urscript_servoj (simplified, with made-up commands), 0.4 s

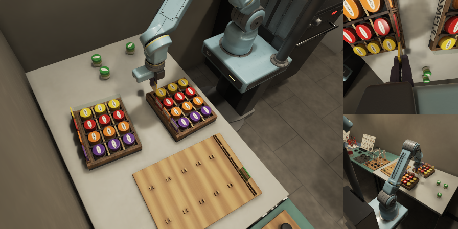R joints 3 36 17 97 -28 57 -85, 586 79 152, 1 1 -100, 100 -1 1, 3. Torso joints 531. Base. Camera 914 581 861, -36 -41 -84, -83 55 9
servoj([0.0524, 0.6278, 0.2914, 1.6926, -0.4812, 0.9887, -1.4896])
rq_move(245)
set_torso([0.531])
set_base([0.000, 0.000, 0.0000])

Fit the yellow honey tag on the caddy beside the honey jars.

servoj([0.0557, 0.6796, 0.2780, 1.7179, -0.4786, 0.8979, -1.4564])
rq_move(255)
set_base([0.000, 0.000, -0.0003])
